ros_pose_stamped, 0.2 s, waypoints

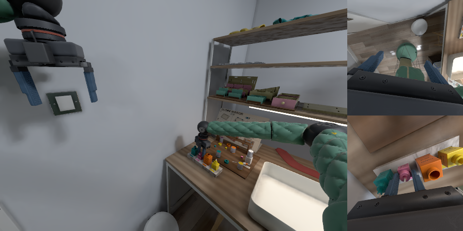R 757 -409 72, 0 0 -100, -97 -24 0, 34. L 498 152 563, 0 0 -100, 0 -100 0, 110. Base. Camera 151 -27 625, 90 -26 -35, -27 -96 0
right_pose: {position: {x: 0.7573, y: -0.4088, z: 0.0724}, orientation: {x: -0.788, y: 0.616, z: 0.000, w: 0.001}}
right_gripper: {position: 0.0336}
left_pose: {position: {x: 0.4976, y: 0.1525, z: 0.5625}, orientation: {x: -1.000, y: 0.000, z: 0.001, w: 0.001}}
left_gripper: {position: 0.1100}
base: {forward: 0.0000, left: 0.0000, turn_left: 0.000}

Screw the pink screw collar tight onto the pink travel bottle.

right_pose: {position: {x: 0.7582, y: -0.4083, z: 0.0736}, orientation: {x: -0.910, y: 0.415, z: 0.001, w: 0.002}}
left_pose: {position: {x: 0.4983, y: 0.1531, z: 0.5628}, orientation: {x: -1.000, y: 0.000, z: 0.000, w: 0.001}}
base: {forward: 0.0004, left: 0.0000, turn_left: 0.000}
